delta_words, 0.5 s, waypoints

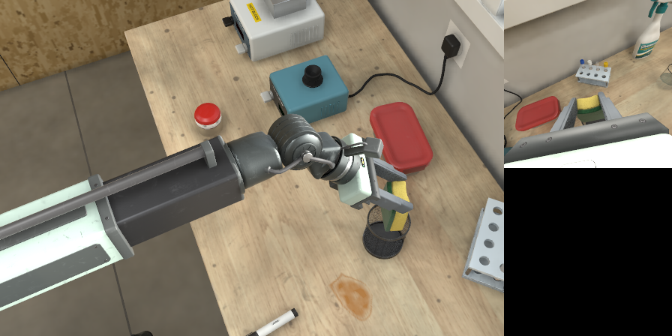R 198 868 468, 72 70 2, 4 -1 -100, 47. Camera 1077, -6 85 52, 100 7 0

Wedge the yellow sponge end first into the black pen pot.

R down 27 ccw 1 close 1
